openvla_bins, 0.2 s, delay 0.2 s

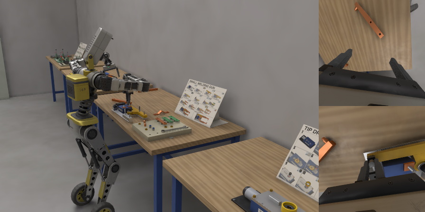R -261 -39 2584, 0 95 30, 51 26 -82, 16. L -432 -265 2838, 25 93 27, -97 24 9, 110. Base. Camera 1664, 0 -95 -30

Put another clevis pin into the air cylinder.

128 129 128 128 128 128 63 128 128 128 128 128 128 255 128 128 128
